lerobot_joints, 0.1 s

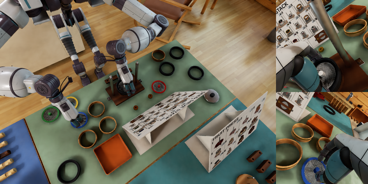R joints 106 61 -74 117 52 -70 54, 748 -250 57, 0 0 -100, 100 8 0, 31, tips 21 32 153, 34 83 154, 9 83 154. L joints 95 41 -63 124 37 -97 71, 696 90 57, 0 0 -100, -100 -8 0, 106, tips 21 5 154, 33 -124 156, 9 -120 155. Torso joints 292. Base. Camera 1147 -133 937, -37 27 -89, 51 86 5
{"right_j1.pos": 105.8, "right_j2.pos": 61.1, "right_j3.pos": -73.7, "right_j4.pos": 116.5, "right_j5.pos": 52.1, "right_j6.pos": -70.0, "right_j7.pos": 53.8, "right_grip.pos": 26, "right_thumb_x.pos": 21.4, "right_thumb_y.pos": 32.2, "right_thumb_z.pos": 153.3, "right_index_x.pos": 33.9, "right_index_y.pos": 83.1, "right_index_z.pos": 154.5, "right_middle_x.pos": 9.1, "right_middle_y.pos": 83.4, "right_middle_z.pos": 154.4, "left_j1.pos": 95.0, "left_j2.pos": 41.2, "left_j3.pos": -62.8, "left_j4.pos": 123.6, "left_j5.pos": 37.5, "left_j6.pos": -97.0, "left_j7.pos": 71.2, "left_grip.pos": 89, "left_thumb_x.pos": 21.5, "left_thumb_y.pos": 5.1, "left_thumb_z.pos": 154.1, "left_index_x.pos": 33.5, "left_index_y.pos": -123.7, "left_index_z.pos": 155.6, "left_middle_x.pos": 9.1, "left_middle_y.pos": -119.6, "left_middle_z.pos": 154.5, "t1.pos": 292.4, "forward.pos": 0.0, "left.pos": 0.0, "turn_left.pos": 0.0}

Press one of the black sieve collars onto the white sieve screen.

{"right_j1.pos": 105.9, "right_j2.pos": 61.1, "right_j3.pos": -73.7, "right_j4.pos": 116.5, "right_j5.pos": 52.1, "right_j6.pos": -70.0, "right_j7.pos": 53.8, "right_grip.pos": 26, "right_thumb_x.pos": 21.1, "right_thumb_y.pos": 32.3, "right_thumb_z.pos": 152.9, "right_index_x.pos": 34.0, "right_index_y.pos": 83.1, "right_index_z.pos": 154.5, "right_middle_x.pos": 9.2, "right_middle_y.pos": 83.6, "right_middle_z.pos": 154.3, "left_j1.pos": 95.0, "left_j2.pos": 41.2, "left_j3.pos": -62.9, "left_j4.pos": 123.6, "left_j5.pos": 37.4, "left_j6.pos": -97.0, "left_j7.pos": 71.3, "left_grip.pos": 79, "left_thumb_x.pos": 21.5, "left_thumb_y.pos": 6.1, "left_thumb_z.pos": 154.1, "left_index_x.pos": 33.4, "left_index_y.pos": -123.8, "left_index_z.pos": 155.6, "left_middle_x.pos": 9.1, "left_middle_y.pos": -120.6, "left_middle_z.pos": 154.5, "t1.pos": 292.3, "forward.pos": -0.1, "left.pos": 0.0, "turn_left.pos": 0.0}
